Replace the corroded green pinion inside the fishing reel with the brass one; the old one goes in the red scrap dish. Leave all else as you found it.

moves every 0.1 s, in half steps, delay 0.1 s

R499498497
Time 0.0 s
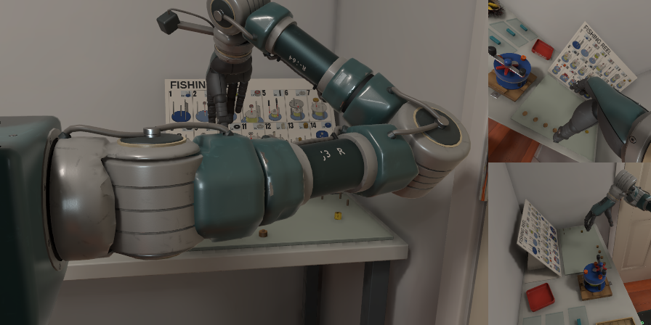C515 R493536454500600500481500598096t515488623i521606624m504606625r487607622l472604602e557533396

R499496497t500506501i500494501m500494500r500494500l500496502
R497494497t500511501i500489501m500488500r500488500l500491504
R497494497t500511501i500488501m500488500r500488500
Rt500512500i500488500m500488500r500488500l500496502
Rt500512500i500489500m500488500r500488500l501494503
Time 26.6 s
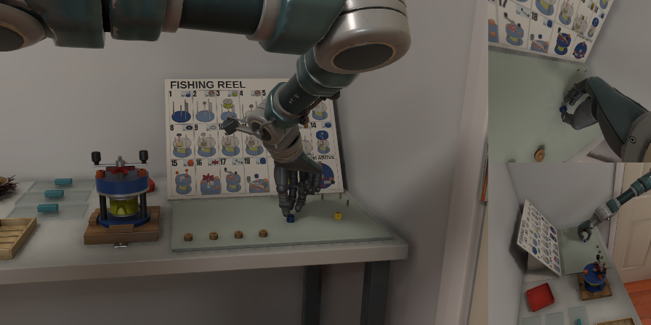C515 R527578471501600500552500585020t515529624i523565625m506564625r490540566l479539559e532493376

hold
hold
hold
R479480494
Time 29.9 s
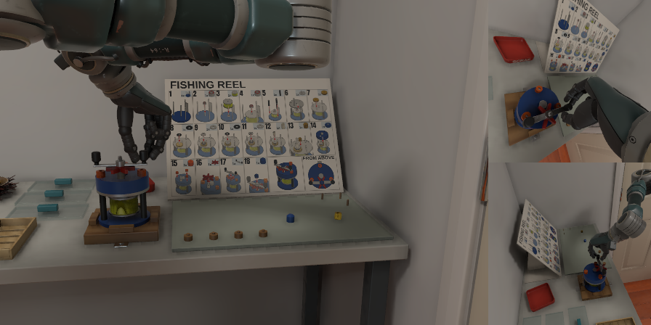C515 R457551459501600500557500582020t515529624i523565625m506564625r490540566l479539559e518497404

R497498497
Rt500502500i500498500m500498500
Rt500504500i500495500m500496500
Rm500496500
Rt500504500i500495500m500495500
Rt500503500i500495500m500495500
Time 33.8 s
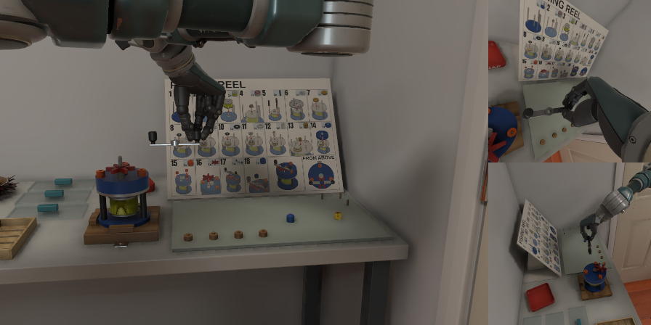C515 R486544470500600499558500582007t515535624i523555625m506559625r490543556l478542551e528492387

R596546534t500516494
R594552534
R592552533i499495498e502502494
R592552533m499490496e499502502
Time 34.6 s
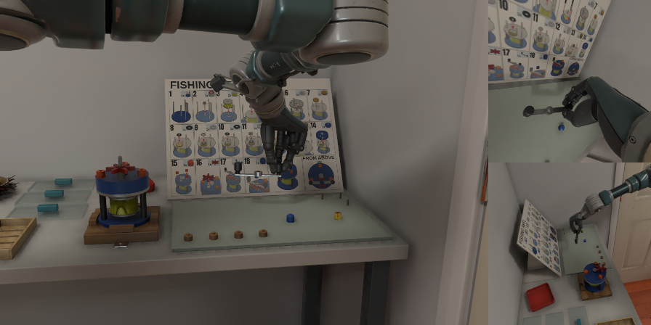C515 R526565484500600500559500581006t516536624i524555625m505559626r490543556l478542551e528495386

R575562528
R549564518503502499500t499514495m500490495
R524558510
R504544501
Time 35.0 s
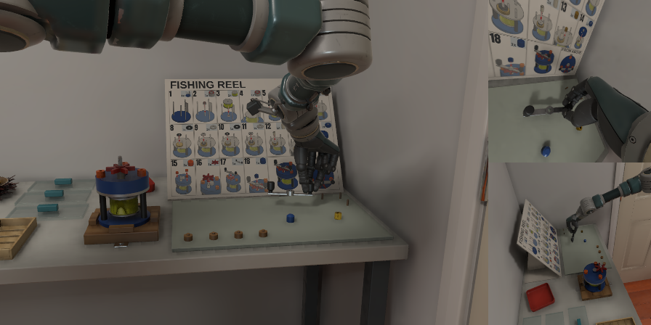C515 R540578489500600499560500580006t516536624i524555625m505559625r490543556l478542551e525499392

R496526499t498513496i499496499
R494512498t498509497i499498500m501492497
hold
Rt499512496i499498499m500492496
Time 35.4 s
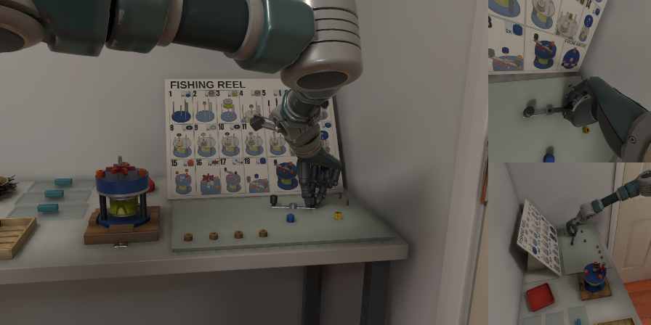C515 R540583490500600500560500580006t515535624i523554625m506559625r490543556l478542551e524501393

Rt499514495i499497498m499491496
Rt499516494i499496498
Rm500491496
Rm500490496
Rt499515495
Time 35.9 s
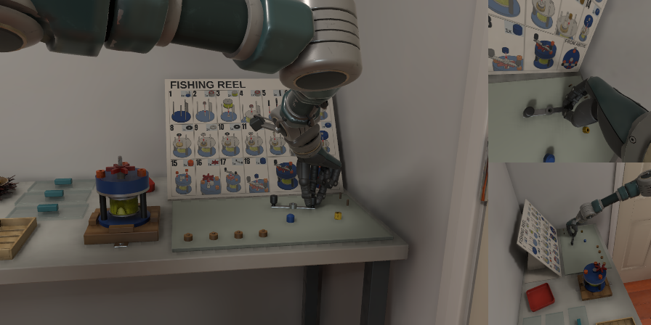C515 R540583490500600500560500580006t515536624i523554624m506558625r490543556l478542551e524501393

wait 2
Rt499508498i500498500m500495498
R497500497t500501500i500501500m500500501
R497498497t500499500m500501500
Rt500499500i500502500m500502500
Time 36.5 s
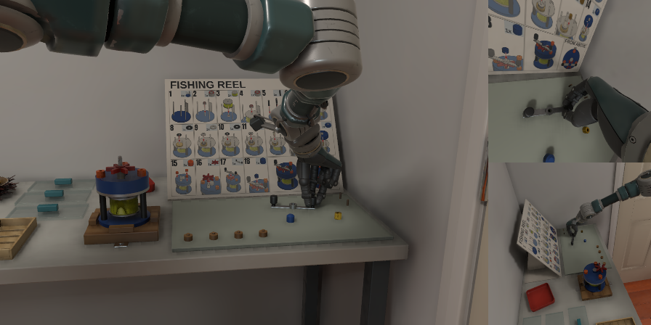C515 R540583490500600500560500580009t515534624i523555625m506560626r490543556l478542551e524501393

Rt500499499i500503500m500502499
R497496497t500498499i500503500m500503499
R497488497t500497500i500503500m500503500
R497480497t500498500i500504500m500502500r500499502l500499501
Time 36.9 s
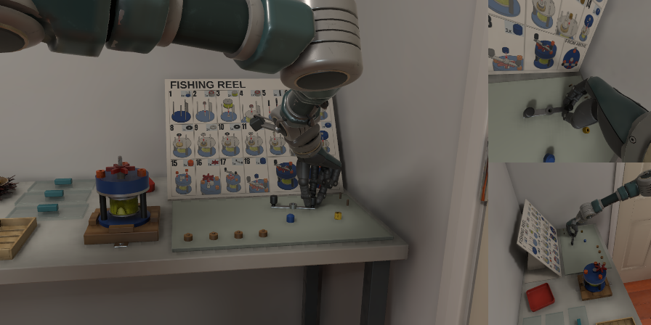C515 R540583490500600500560500580013t515532624i523558625m506562625r490543556l478542551e524501393

R497466497i500504500r500498504l500498503
R496456499t500499500r501497505l501498506
R496464499i500502501m501500500r500499506l501499504
Rt500499501l500500503
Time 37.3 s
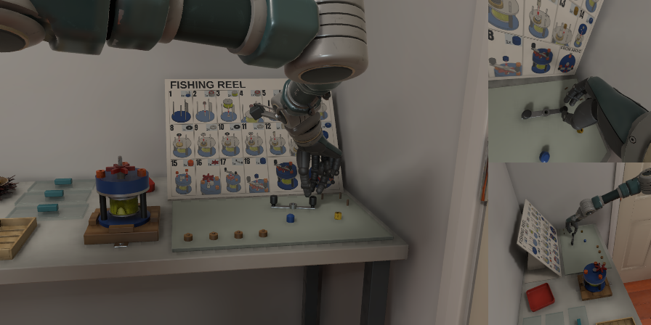C515 R540576490500600500560500580018t515530624i523563625m506564625r490540561l478540556e526498391

R497498497r500501503l500500502
Rr500500502
Ri500501500l501500501
Rt500496501i500507502m499497498l501500501
Rt500483502i498520503m499485486r500500501
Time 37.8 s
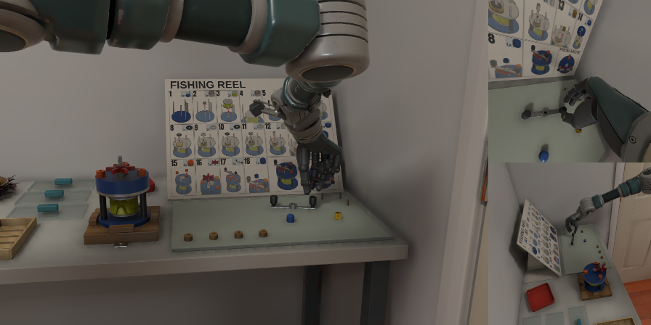C515 R540576490500600500560500580020t515529625i523564626m507564625r490541565l479540558e526498391

Rt500469501i495532500m499480468l500499501
Rt500465497i495532496m500487461
Rt501475496i494521495m500498469r500499501
Rm501500484
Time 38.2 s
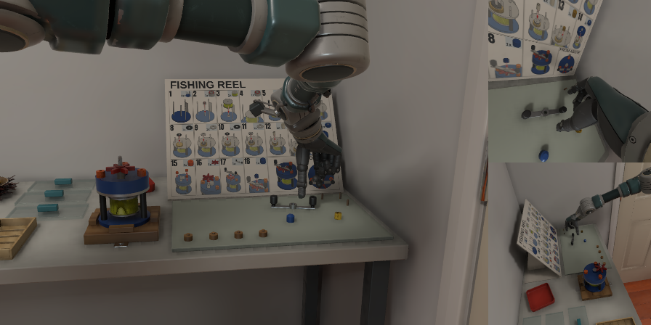C515 R540576490500600500560500580062t515495625i518600626m505544586r490541566l478539560e526498391

Rm501499492
hold
hold
hold
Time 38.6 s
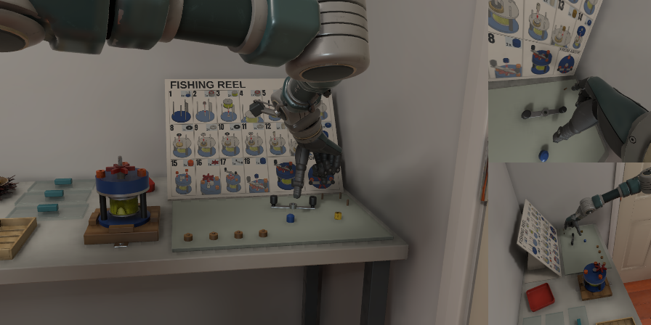C515 R540576490500600500560500580072t515488623i515605623m507543574r490540566l478539560e526498391

hold
R476486490t500502501i500492502
R452474481500502500500t500507501i500486502
R425460472500504500500t500512501i500483501
R411454464500506500500t500514501i500487500
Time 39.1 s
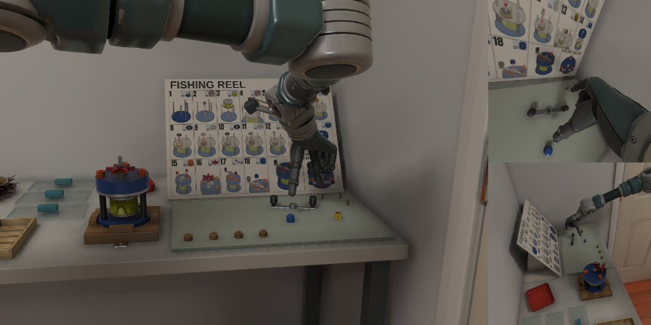C515 R534572488500600500561500580062t515491624i515594625m507543574r490540566l478539560e527497388

R401450462500506500500i500488500
R401448462500508500500i500487500
R400448464498508499500t500503498i500494500
R400448464498508499500t500508499i500495500
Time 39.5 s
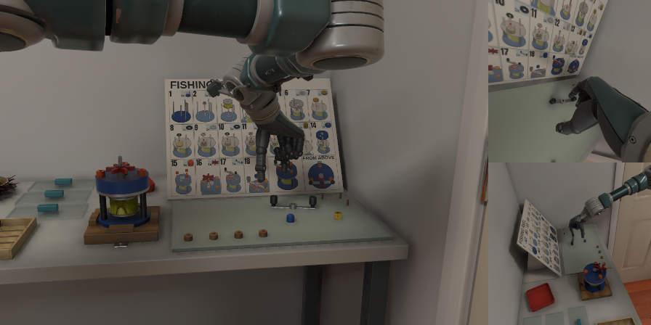C515 R515562481501600501564499576041t516504625i515577625m507543574r490540566l478539560e529494386

R400448464499508502500t500511500e493490517
R401448462499508502500t500512500
R398448463500508500500t499505500i500494499r500500499
R396452463498508499500t501519497i502478495m500500498r500500498l501501498
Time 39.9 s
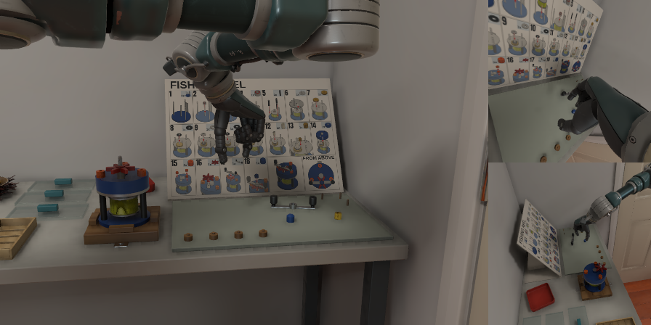C515 R495552474500600501569499573027t516517624i515574625m507543574r490540566l478539560e527493390

R396456463497508501500t500502500i500501500m500500501r500501500l501500500
R396462463497508501500m500500501r500500501
R393470461498508499500t499494501r500500501l500500501
R391478460498508499500e454500566
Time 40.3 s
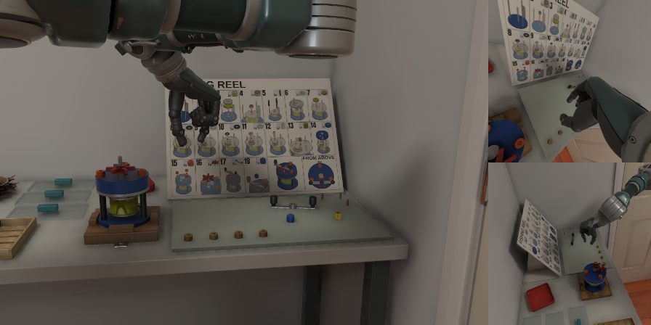C515 R474544467500600500573499568022t515521624i516572625m507543574r490540566l479539559e520494401

R389488460500508500500e444502570
R394498459500506500500e441500567
R415518466500504500500e448492554
R441532476e461484538
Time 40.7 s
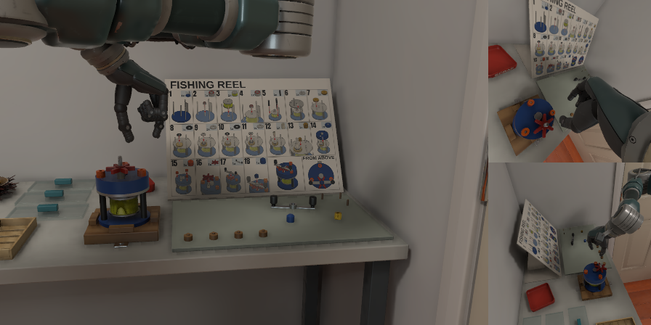C515 R453542460501600501576499565024t515520624i515574625m507543574r490540566l479539560e509493415

R469528485498502499500e481486520
Re491498507
R499500497
hold
